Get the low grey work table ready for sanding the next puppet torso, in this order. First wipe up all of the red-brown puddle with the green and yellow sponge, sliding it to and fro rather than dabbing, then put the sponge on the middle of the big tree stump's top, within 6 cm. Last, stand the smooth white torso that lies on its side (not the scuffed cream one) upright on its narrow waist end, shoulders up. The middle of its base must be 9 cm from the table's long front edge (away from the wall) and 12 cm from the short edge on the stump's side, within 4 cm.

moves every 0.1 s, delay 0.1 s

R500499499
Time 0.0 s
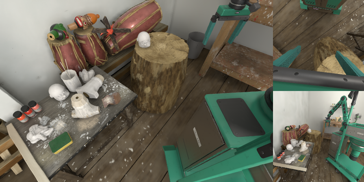C552 R606604414500600500400500493128e625451349

R494501497500498500500
R485505495501494501500
R471511491502489503500
R459515488502485504500
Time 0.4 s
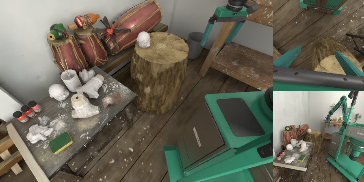C552 R603606413499600501401499487128e624452350

R450518486502483504500
R447519485503481504500
R448519485503481505500
R448519484503481505500
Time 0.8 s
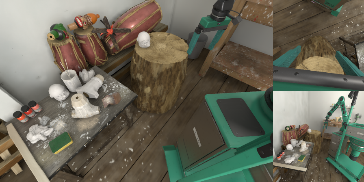C552 R582613408493600503407495463128e618455354

R447519485503481505500
R446519484503481505500
R449519485503482505500
R447519485503481505497
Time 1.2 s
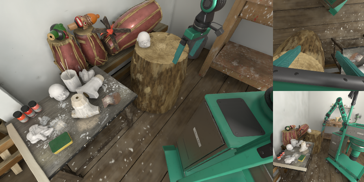C552 R561622402486599504421491439128e608460361

R447519484503481505500
R448519485503481505494
R449519484503481505500
R448519485503481505500
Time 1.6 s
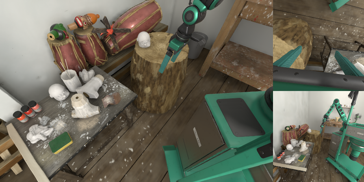C552 R539630396479598503441490420122e597467367

R448519484503482505497
R447520483503481505493
R449519484503481505500
R448519484503481504496
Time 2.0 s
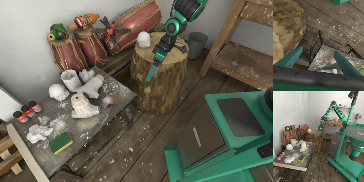C552 R518639390472596500466490407115e584477372

R449518484503482504500
R449519484502482505495
R450519485502482505500
R448519483503481505495
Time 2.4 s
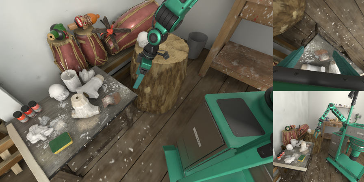C552 R497647384468595495492492401106e572488375

R448518483503481505500
R449519484503481505497
R451519485503482505500
R455517485503484505500
